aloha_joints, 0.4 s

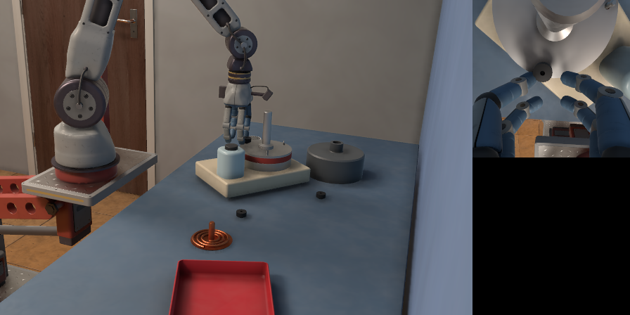R joints -28 12 128 0 41 112, 664 188 110, 0 0 -100, 11 -99 0, 30, tips 18 -26 148, 18 20 146, -18 20 146, -18 -20 147. Torso joints 311. Camera 1110 -1125 551, -30 89 -34, 94 33 4
[-0.489, 0.202, 2.228, 0.001, 0.715, 1.946, 0.24, 0.018, -0.026, 0.148, 0.018, 0.020, 0.146, -0.018, 0.020, 0.146, -0.018, -0.020, 0.147, 0.311]

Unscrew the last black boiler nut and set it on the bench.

[-0.534, 0.225, 2.195, -0.001, 0.728, 1.994, 0.19, 0.018, -0.020, 0.146, 0.018, 0.021, 0.147, -0.018, 0.020, 0.147, -0.018, -0.020, 0.147, 0.311]
